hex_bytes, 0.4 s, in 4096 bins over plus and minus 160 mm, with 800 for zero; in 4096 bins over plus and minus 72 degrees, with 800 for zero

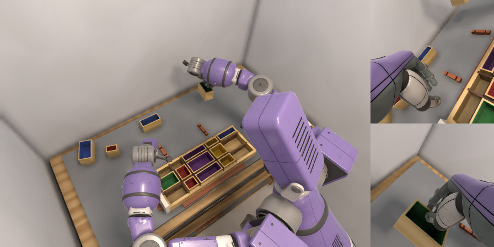R 124 929 905, 0 100 0, 80 0 60, 0, tips 17 43 122, 22 58 124, 4 55 121, -10 40 66. L -129 919 491, 0 100 0, 8 0 -100, 20, tips 14 -29 124, 21 -66 126, 4 -62 126, -10 -40 66. Base. Camera 1104, 0 81 58, 100 0 0

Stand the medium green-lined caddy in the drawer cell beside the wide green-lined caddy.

800800800800800800FFF800800800800800800800800800800800800800800800800800800CC78008008008008008008008008008008008007EDAED8F0
